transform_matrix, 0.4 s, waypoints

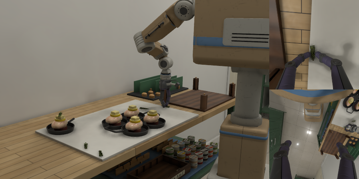R 282 29 536, 0 0 -100, 0 100 0, 126, tips 0 -74 146, 0 74 147. L 285 466 28, 0 0 -100, -99 15 0, 12, tips 0 11 146, 0 -17 147. Base. Camera -1359 -126 544, 88 42 -24, 43 -90 0
right matrix: -1.000 -0.001 -0.001 0.282 -0.001 1.000 -0.003 0.029 0.001 -0.003 -1.000 0.536; gripper: 0.126; thumb: 0.000 -0.074 0.146; index: 0.000 0.074 0.147
left matrix: -0.149 -0.989 -0.001 0.285 -0.989 0.149 -0.003 0.466 0.004 0.000 -1.000 0.028; gripper: 0.012; thumb: 0.000 0.011 0.146; index: 0.000 -0.017 0.147
base: 0.000 0.000 0.000

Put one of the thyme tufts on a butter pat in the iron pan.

right matrix: -1.000 -0.001 0.000 0.283 -0.001 1.000 -0.002 0.029 0.000 -0.002 -1.000 0.536
left matrix: -0.003 -1.000 -0.003 0.259 -1.000 0.003 -0.005 0.473 0.005 0.003 -1.000 0.043; gripper: 0.000; thumb: 0.000 0.007 0.144; index: 0.000 -0.009 0.145
